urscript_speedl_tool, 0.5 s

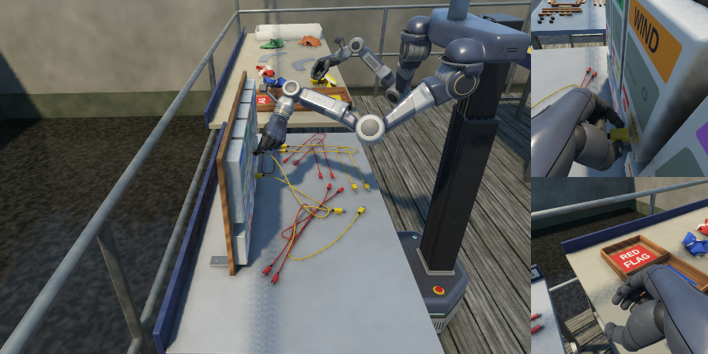R 234 563 1839, -50 79 -35, -61 -4 79, 26, tips 15 26 124, 21 67 126, 4 67 125, -12 68 122, -28 70 109. L -49 601 1156, -61 80 0, -8 -6 99, 2, tips 4 -39 121, 15 -67 126, 7 -45 63, -10 -43 56, -22 -42 51. Base. Camera 809, -2 53 85, 100 3 0

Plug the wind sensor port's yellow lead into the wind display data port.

speedl(in_tool([0.000, -0.002, -0.002, 0.00, 0.00, 0.00]), a=5) # right
rq_move(187) # right
set_thumb([0.000, 0.000, 0.000]) # right
set_index([0.000, 0.000, 0.000]) # right
set_middle([0.000, 0.000, 0.000]) # right
set_ring([0.000, 0.000, 0.000]) # right
set_little([0.000, 0.000, 0.000]) # right
speedl(in_tool([-0.035, -0.015, -0.025, -0.01, 0.18, 0.28]), a=5) # left
rq_move(212) # left
set_thumb([0.020, 0.026, 0.007]) # left
set_index([0.001, -0.001, 0.000]) # left
set_middle([-0.002, 0.002, 0.020]) # left
set_ring([0.001, 0.003, 0.011]) # left
set_little([0.001, 0.003, 0.009]) # left
set_base([0.000, 0.000, 0.002])
